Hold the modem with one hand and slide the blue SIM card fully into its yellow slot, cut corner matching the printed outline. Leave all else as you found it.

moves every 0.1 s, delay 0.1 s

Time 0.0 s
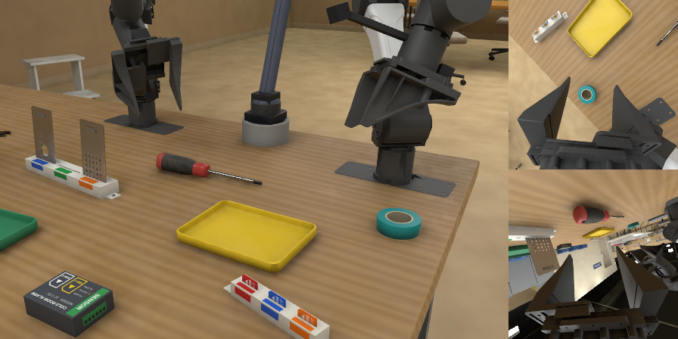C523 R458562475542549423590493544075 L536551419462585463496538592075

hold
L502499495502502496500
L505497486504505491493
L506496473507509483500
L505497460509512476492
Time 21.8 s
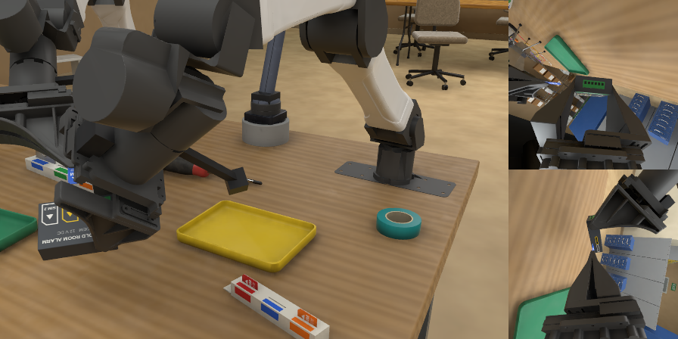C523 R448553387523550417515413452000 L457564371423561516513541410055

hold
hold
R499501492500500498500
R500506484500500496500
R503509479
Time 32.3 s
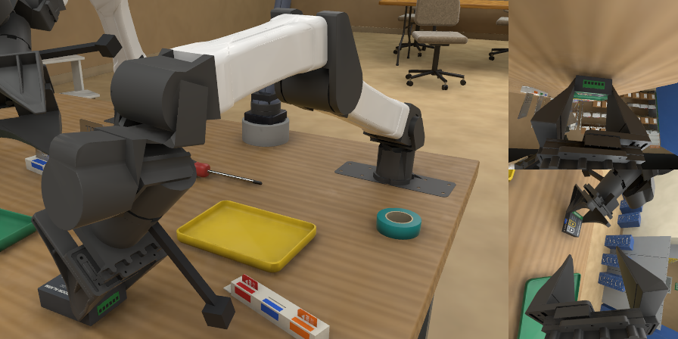C523 R439546394526549417511413452075 L454584365436571528446484417055

L497501501500501501520
hold
hold
hold
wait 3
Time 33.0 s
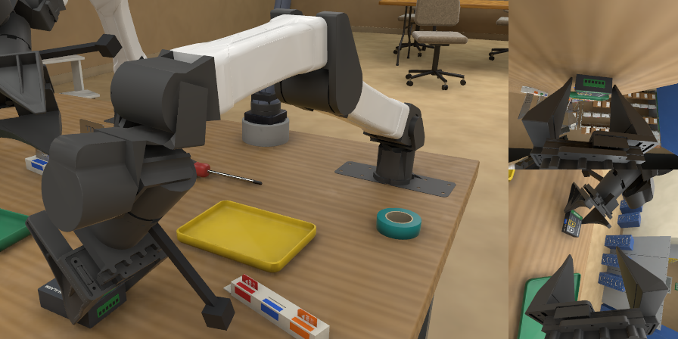C523 R439546394526549417511413452075 L454584365436571528446484417075

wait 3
L498493501
L497485503499500502500
L497478507498501502500
L497472513497502503500
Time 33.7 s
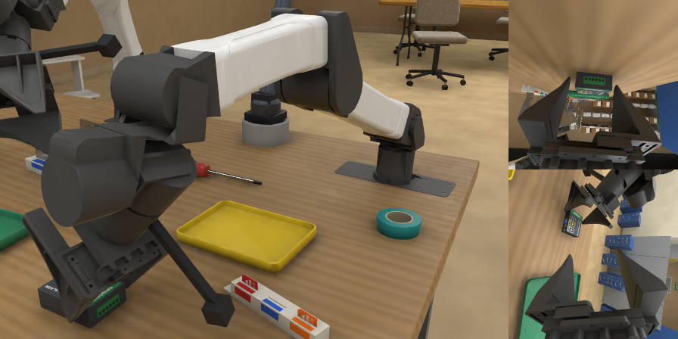C523 R439546394526549417511413452075 L454582365435571528446483417075

L497467518496503503500
L497465521495504504500
L498468523494504504500
L500475524494504503500
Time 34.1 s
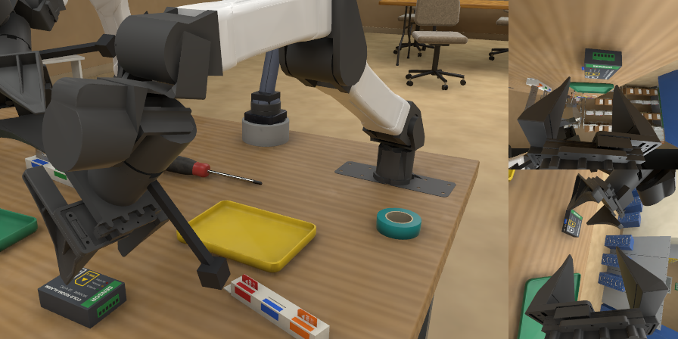C523 R439546394526549417511413452075 L453574371435570528444480419075

L501482520495503502500
L501487514
L501493508
L501498505499501500500
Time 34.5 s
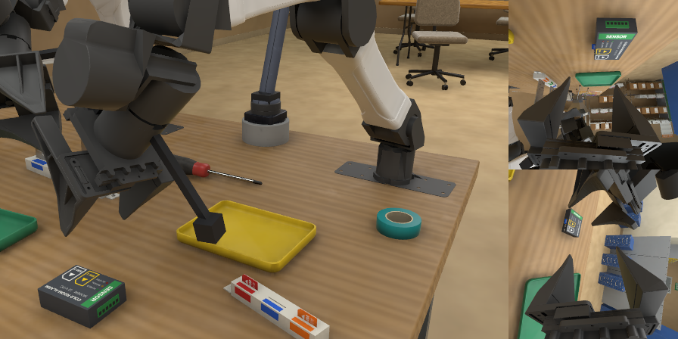C523 R439546394526549417511413452075 L453566378434570527442475423075

hold
hold
hold
hold
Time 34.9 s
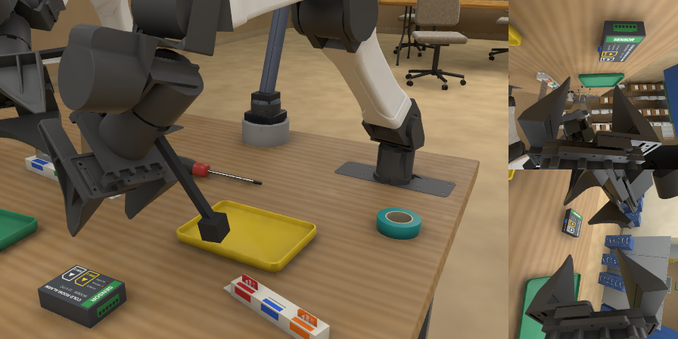C523 R439546394526549417511413452075 L453566379434570527442474423075

hold
hold
hold
hold
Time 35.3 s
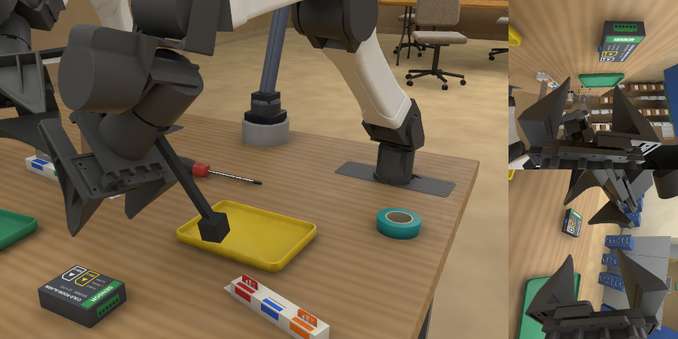C523 R439546394526549417511413452075 L453566379434570527442474423075

hold
hold
hold
hold
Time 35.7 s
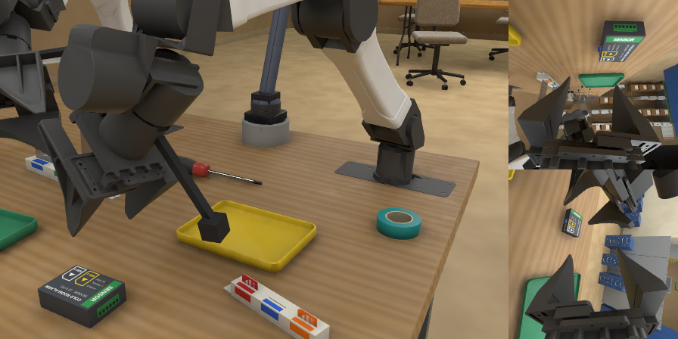C523 R439546394526549417511413452075 L453566379434570527442474423075

done
